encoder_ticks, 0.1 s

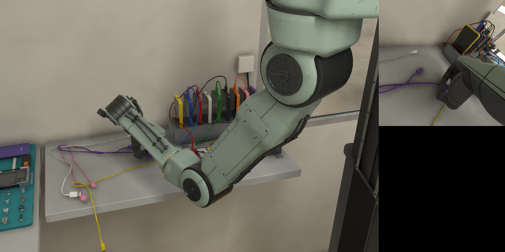R joints 48 27 80 -36 -95 79, 404 -540 858, 9 -8 -99, -67 -74 0, 0, tips 23 48 129, 25 63 131, 8 54 76, -14 52 67. Torso joints 645. Camera 285 672 1612, -2 -88 -47, -100 2 -1
2598,2361,2960,1637,970,2942,0,23,48,129,25,63,131,8,54,76,-14,52,67,645

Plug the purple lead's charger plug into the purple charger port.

2599,2366,2972,1636,955,2932,0,27,72,112,31,40,113,8,55,74,-14,53,66,645
